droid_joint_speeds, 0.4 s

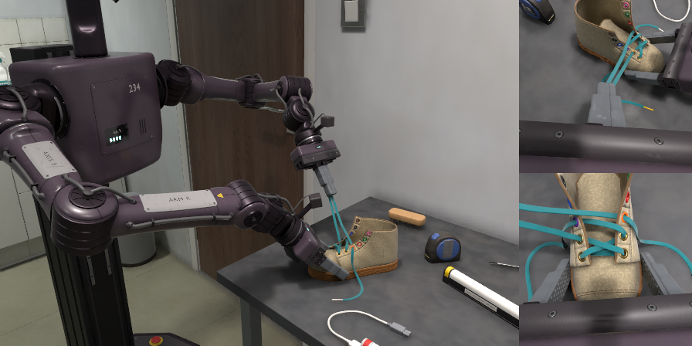R joints 65 17 -88 81 -27 -31 -93, 605 115 23, 57 48 -67, 64 -77 0, 80. L joints 49 69 -45 116 -60 -15 -87, 546 231 140, 56 -32 -77, -49 -87 0, 0. Torso joints 676. Base. Camera 888 -676 547, -48 81 -35, 87 50 -3

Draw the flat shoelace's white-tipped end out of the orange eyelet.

[0.00, 0.00, 0.00, 0.00, 0.00, 0.00, 0.00, 0.36, 0.00, 0.00, 0.00, 0.00, 0.00, 0.00, 0.00, 1.00, 0.000, 0.000, 0.000, 0.000]
